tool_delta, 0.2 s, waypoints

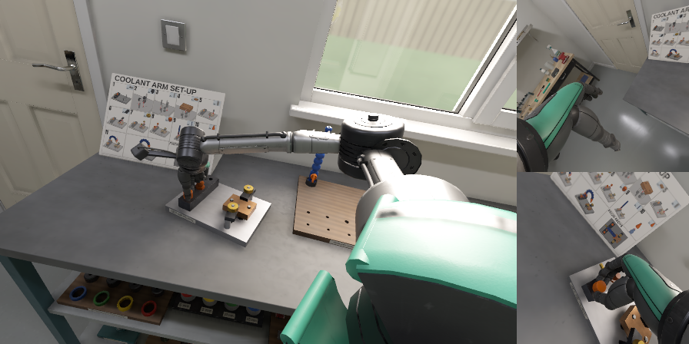R -137 418 515, 0 100 -1, -18 1 98, 18, tips 14 28 124, 24 60 125, 6 60 124, -10 42 57, -22 41 51. L -357 -2 225, 0 100 0, 80 0 -60, 96, tips 15 12 123, 21 -106 124, 4 -106 125, -13 -107 122, -28 -104 102. Base. Head -53 26. Camera 487, 8 53 84, 99 -14 0

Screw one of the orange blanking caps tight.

R499503498499499560485t502516495i499494498m500497499r500500500l501500500 L500499501500500500500 B500500500
